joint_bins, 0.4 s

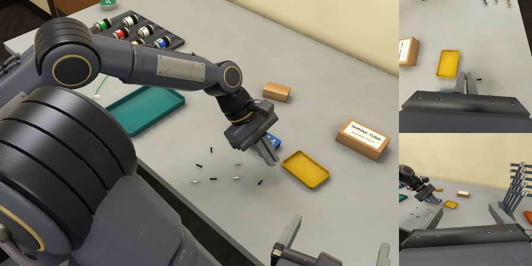R joints 75 -9 -7 128 81 74 33, 304 -458 236, 97 6 -24, 10 -98 15, 110. L joints -44 71 -21 58 44 47 81, 534 -264 61, 5 -60 -80, -94 24 -24, 5. Torso joints 496. Camera -38 -455 740, 58 39 -71, 56 -83 -1

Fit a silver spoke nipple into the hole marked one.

128 128 128 128 128 128 128 255 125 136 106 96 93 164 122 0 128
